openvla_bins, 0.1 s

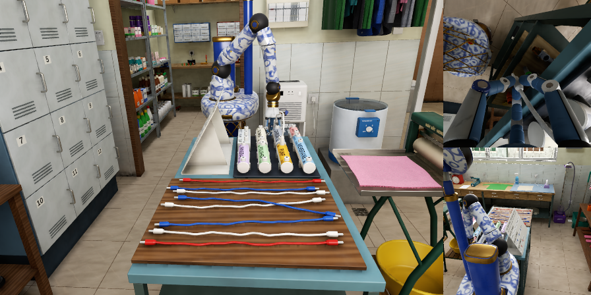R 275 -68 1631, 1 99 15, -5 16 -99, 9, tips 0 -12 145, 11 6 146, -12 6 146. Base. Camera 1345, -4 -93 -37

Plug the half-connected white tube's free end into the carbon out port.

128 107 119 127 126 125 21 128 128 128 128 128 128 128 128 128 128 128 128
